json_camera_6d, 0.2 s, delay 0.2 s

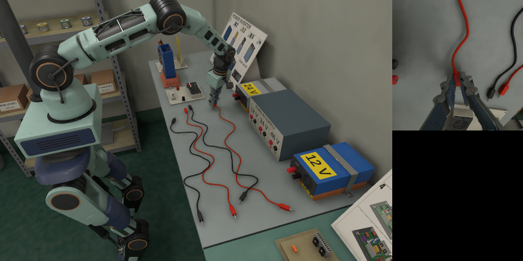R 83 -138 1267, -12 65 75, -70 48 -52, 12. Base. Camera 731, -7 -78 -63
{"arm": {"position": [0.083, -0.138, 1.267], "rotation": [0.703, 0.589, -0.398, -0.702, 0.484, -0.523], "gripper": 0.012}, "base": [0.000, 0.000, 0.000]}

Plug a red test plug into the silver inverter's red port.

{"arm": {"position": [0.102, -0.174, 1.258], "rotation": [0.511, 0.693, -0.508, -0.857, 0.364, -0.365], "gripper": 0.000}, "base": [0.000, 0.000, 0.000]}
